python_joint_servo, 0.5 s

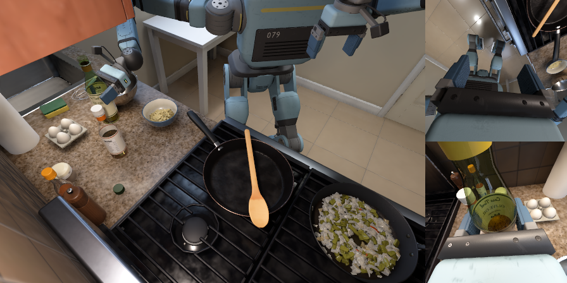R joints 76 118 -88 126 8 -47 -87, 395 -739 213, 74 -63 -25, -65 -76 0, 62. L joints 118 8 -88 86 117 -98 80, 507 -61 379, 0 0 -100, 0 -100 0, 94. Torso joints 288. Camera 1026 -452 684, -63 9 -77, 14 99 0
right.servo_j([1.334, 2.057, -1.532, 2.194, 0.142, -0.822, -1.522])
right.gripper.move(0.062)
left.servo_j([2.052, 0.143, -1.530, 1.494, 2.041, -1.708, 1.395])
left.gripper.move(0.094)
torso.move(0.288)

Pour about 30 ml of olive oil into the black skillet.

right.servo_j([1.353, 1.939, -1.720, 1.982, -0.081, -0.769, -1.311])
right.gripper.move(0.052)
left.servo_j([2.053, 0.145, -1.529, 1.497, 2.042, -1.708, 1.396])
